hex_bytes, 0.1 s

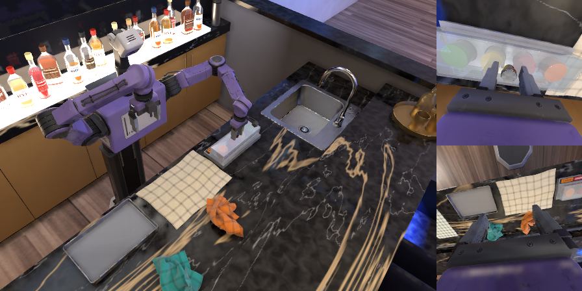R -209 826 866, 0 100 0, 66 0 75, 94. L 193 1163 1160, 0 100 0, -67 0 -74, 45. Base. Camera 1261, 6 73 68, 100 -8 0

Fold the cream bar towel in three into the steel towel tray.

8008008008008008000007FE800795800800800851800800800
